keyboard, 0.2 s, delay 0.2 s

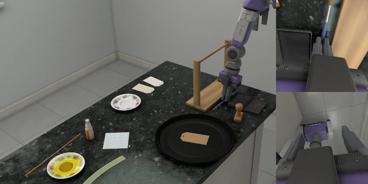R 617 777 1919, 0 100 0, 68 0 73, 94. L 330 920 1422, -17 98 -8, -73 -7 68, 7. Camera 940, -4 51 86, 100 9 0

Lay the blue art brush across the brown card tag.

L> a4 r30 s17 x1
